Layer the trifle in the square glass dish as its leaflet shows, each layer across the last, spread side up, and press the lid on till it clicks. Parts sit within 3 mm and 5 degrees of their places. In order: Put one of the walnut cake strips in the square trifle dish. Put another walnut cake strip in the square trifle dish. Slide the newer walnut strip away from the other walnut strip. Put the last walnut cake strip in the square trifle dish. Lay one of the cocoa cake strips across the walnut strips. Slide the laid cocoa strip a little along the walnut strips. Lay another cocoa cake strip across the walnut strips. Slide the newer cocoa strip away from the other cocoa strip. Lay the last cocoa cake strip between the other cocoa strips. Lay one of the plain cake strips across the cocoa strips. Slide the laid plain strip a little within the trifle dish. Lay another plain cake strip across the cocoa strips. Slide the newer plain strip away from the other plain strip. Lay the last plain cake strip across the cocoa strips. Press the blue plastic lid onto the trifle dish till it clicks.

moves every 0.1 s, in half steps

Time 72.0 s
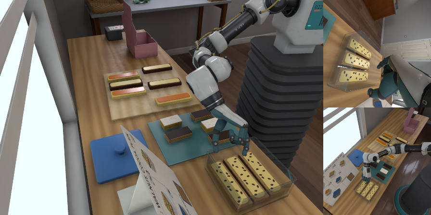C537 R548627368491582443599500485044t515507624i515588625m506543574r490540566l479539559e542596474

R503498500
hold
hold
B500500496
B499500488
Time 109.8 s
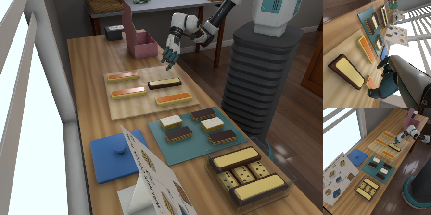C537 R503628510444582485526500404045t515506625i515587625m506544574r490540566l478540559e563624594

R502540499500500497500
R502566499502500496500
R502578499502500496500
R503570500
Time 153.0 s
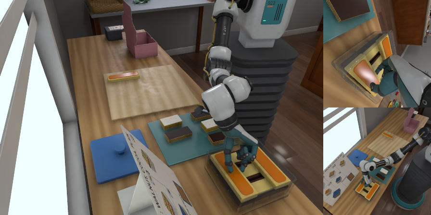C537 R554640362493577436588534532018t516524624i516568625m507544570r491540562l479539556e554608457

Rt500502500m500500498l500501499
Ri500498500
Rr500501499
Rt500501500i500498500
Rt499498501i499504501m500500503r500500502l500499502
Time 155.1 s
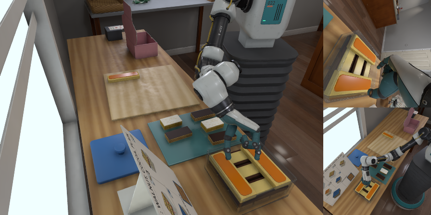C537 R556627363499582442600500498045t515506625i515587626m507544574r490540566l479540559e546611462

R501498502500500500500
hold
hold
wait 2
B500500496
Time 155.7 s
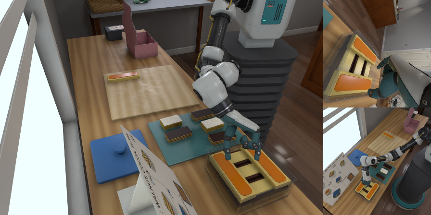C537 R556627363499582442600500498045t515506625i515587626m507544574r490540566l479540559e546610462

B500500489
B500500480
B500500472
B500500465
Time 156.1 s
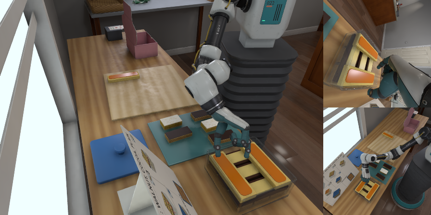C537 R547627367496582443600500493044t515506625i515587626m507544574r490540566l479540559e543610466

R502496503 B500500458
B500500450
B500500443
B500500437
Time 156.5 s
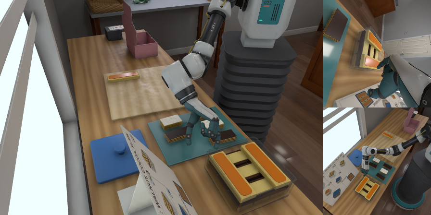C537 R529627376489582444598500481044t515506625i515587626m507544574r490540566l479540559e536611477

B500500432
B500500427
B500499425
B500499421
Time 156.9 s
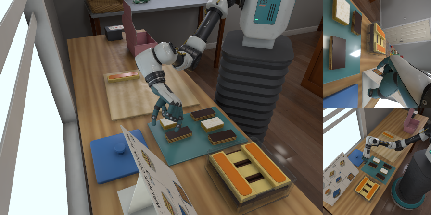C537 R498627400476582448591500458044t515506625i515587626m507544574r490540566l479540559e528611495

B500500417
B500500417
B500500417
B500500416
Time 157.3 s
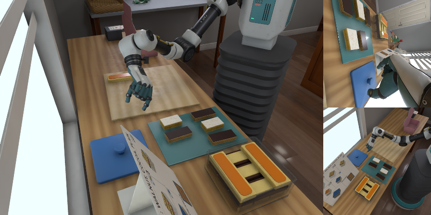C537 R471627433464582455578500437044t515506625i515587626m507544574r490540566l479540559e524611517

B500500417
B500500420
B500500421
B501500425
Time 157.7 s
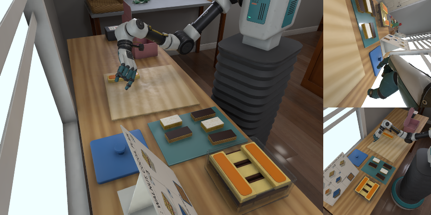C537 R454627471454582465560500420044t515506625i515587626m507544574r490540566l479540559e526610539

B501500431
B500500435
B500500440
B500500446
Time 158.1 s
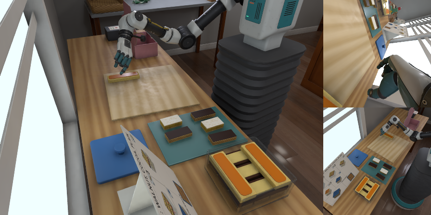C537 R447627503448582475543500410044t515506625i515587626m507544574r490540566l479540559e531610556

B500499453
B500499460
B500500468
B500500476
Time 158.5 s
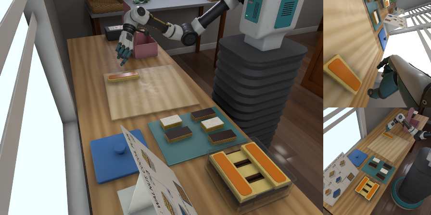C537 R446628524445582482532500405044t515506625i515587626m507544574r490540566l479540559e536610566

B500500483
hold
hold
hold
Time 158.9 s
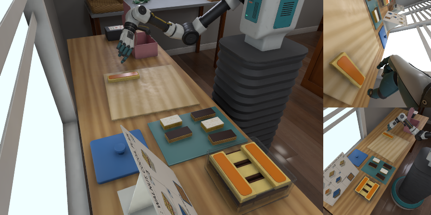C537 R446627529445582483529500404044t515506625i515587626m507544574r490540566l479540559e537610569

hold
R505516496
R506540495500500503500
R510568493
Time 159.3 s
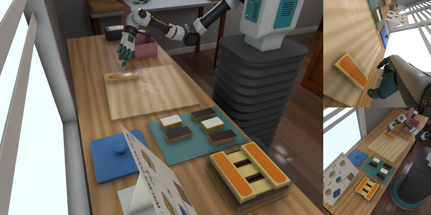C537 R447633528444581483529500404044t515506625i515587626m507544574r490540566l479540559e539612569

R507576492500500503500
R506572495
R505552496
R503526498
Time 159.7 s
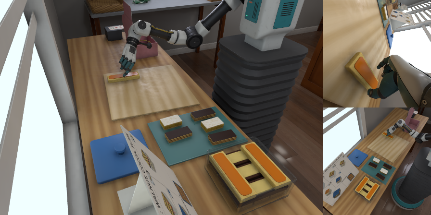C537 R447647528444581483529500404044t515506625i515587626m507544574r490540566l479540559e542615568

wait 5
R503496500
hold
hold
hold
R504508499498500501500t500504500i500496500
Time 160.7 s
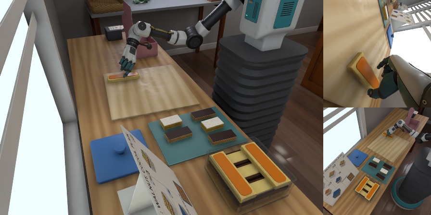C537 R447647528444581483529500404044t515506625i515587626m507544574r490540566l479540559e542616568

R504520499
R504522499i500496500
R502510499t500503500i500496500
R502502499t500503500i500496500
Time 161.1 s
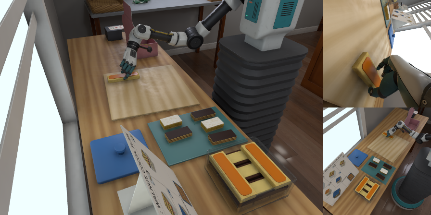C537 R447651528443581482529500404037t515511625i515582626m507544574r490540566l479540559e543616568

Rt500503500i500496500
Rt500503500i500495500
Rt500503500i500501500
Rt501500500i500499500
Rt501504499i501495499m500500499r500500498l500500499
Rm500500497r500500497l500500498
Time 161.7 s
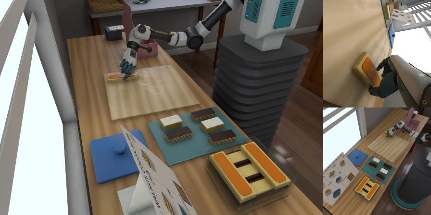C537 R447651528443581482529500404033t515513624i515579625m507544573r490540565l479540559e543616568

Rt500504500i500494500r500500497l500500497
Rt500505500i500495500m500500497r500500497
Rm500500497r500501498l500501498
Rr500501498
R503492498
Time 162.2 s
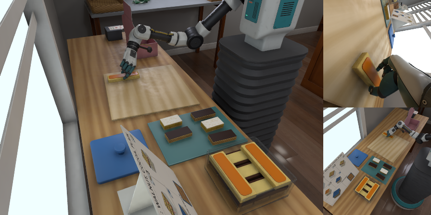C537 R447651528443581482529500404032t515514624i515577626m507544569r490541561l478541555e543616568

R503474498
R503452498500498500500
R502422493500496500500t500505500i500495500r500501499
R504404485500490500500
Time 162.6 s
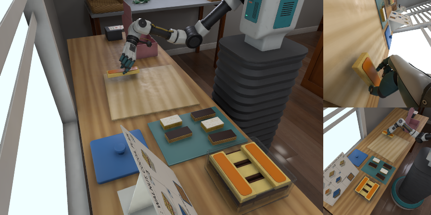C537 R447641527444581481531499405031t515515624i515577626m507544568r490541560l478541555e542615568

R507406465501480502500
R509428448500468500500
R508452437500462500500
R508472440500464500500
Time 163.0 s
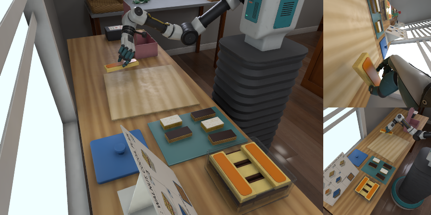C537 R449628517449580470551500414030t515515625i515576626m507544568r490542560l478541555e535608562

R508486450500472500500
R507492465500480500500
R505494484500488500500
R505496494
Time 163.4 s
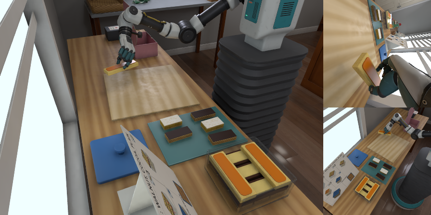C537 R449627510453580463562500421030t515515625i515576626m507544568r490542560l478541555e531603556

Rt500506499i501494499m500500499
hold
hold
B500500501
B500499507
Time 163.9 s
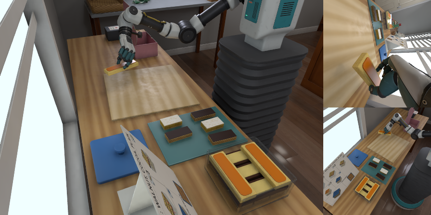C537 R450627510453580463562500421029t515516624i515575626m507544567r490542560l478541555e531603556

B500499515
B500498524
B501498532
B501497540
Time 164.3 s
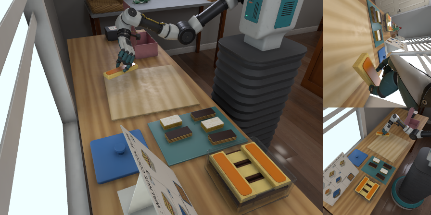C537 R450627500456580460567500426029t516516624i515575626m507544567r490542560l478541555e528603551

B501497546
B501496554
B501495560
R503496500 B501495565
